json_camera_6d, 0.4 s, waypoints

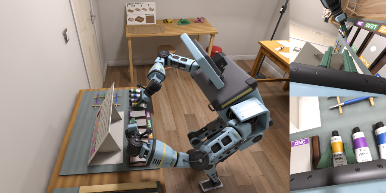R -62 56 1425, -63 64 44, -8 -62 78, 33. L -62 149 1115, -6 -45 89, 17 88 45, 28. Base. Camera 972, -1 -78 -63
{"right": {"position": [-0.062, 0.056, 1.425], "rotation": [-0.771, -0.459, -0.442, -0.079, -0.620, 0.781], "gripper": 0.033}, "left": {"position": [-0.062, 0.149, 1.115], "rotation": [0.983, -0.181, -0.024, 0.172, 0.876, 0.450], "gripper": 0.028}, "base": [0.000, 0.000, 0.000]}

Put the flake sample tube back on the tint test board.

{"right": {"position": [-0.061, 0.064, 1.430], "rotation": [-0.770, -0.458, -0.444, -0.082, -0.619, 0.781], "gripper": 0.033}, "left": {"position": [-0.062, 0.148, 1.114], "rotation": [0.983, -0.184, -0.028, 0.176, 0.873, 0.455], "gripper": 0.028}, "base": [0.000, 0.001, 0.000]}
